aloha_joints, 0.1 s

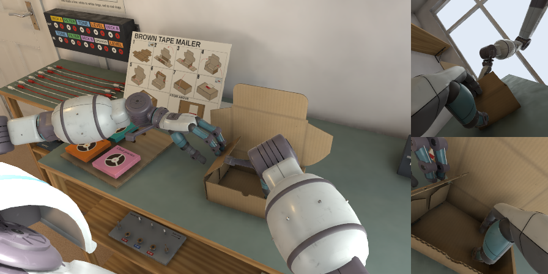R joints 66 58 -46 119 40 -69 45, 690 -258 23, 1 1 -100, 99 12 1, 27, tips 22 25 153, 22 91 155, 9 54 93. L joints 77 40 -60 100 127 -36 -71, 682 -59 88, 8 -68 -72, -6 72 -69, 54, tips 22 -20 153, 30 -94 154, 6 -95 155. Torso joints 406. Base. Camera 56 -500 710, 66 47 -59, 54 -84 -6
[1.340, 0.703, -1.055, 1.745, 2.217, -0.633, -1.235, 0.45, 0.022, -0.020, 0.153, 0.030, -0.094, 0.154, 0.006, -0.095, 0.155, 1.153, 1.014, -0.808, 2.073, 0.699, -1.211, 0.787, 0.22, 0.022, 0.025, 0.153, 0.022, 0.091, 0.155, 0.009, 0.054, 0.093, 0.406, 0.000, 0.000, 0.000]

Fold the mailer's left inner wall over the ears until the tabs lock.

[1.379, 0.661, -1.093, 1.722, 2.172, -0.619, -1.176, 0.46, 0.021, -0.020, 0.153, 0.030, -0.095, 0.154, 0.006, -0.095, 0.154, 1.138, 1.012, -0.817, 2.063, 0.682, -1.196, 0.789, 0.31, 0.022, 0.018, 0.154, 0.021, 0.094, 0.155, 0.009, 0.054, 0.093, 0.405, 0.000, 0.000, 0.000]
